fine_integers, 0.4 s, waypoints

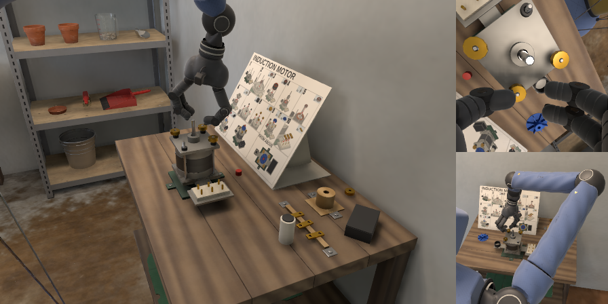R 683 -10 167, -20 15 -97, -80 54 25, 32, tips 0 -31 160, 15 23 160, -15 23 160. Base. Camera 481 -881 542, 28 84 -47, 95 -31 0
68302,-955,16662,14126,-26640,-3458,3175,0,-3090,16030,1517,2328,15999,-1517,2341,15972,0,0,0

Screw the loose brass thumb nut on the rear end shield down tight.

70019,-1375,14862,20837,-23408,73,2610,0,-2520,15814,1517,2307,15989,-1517,2350,15964,3,22,0
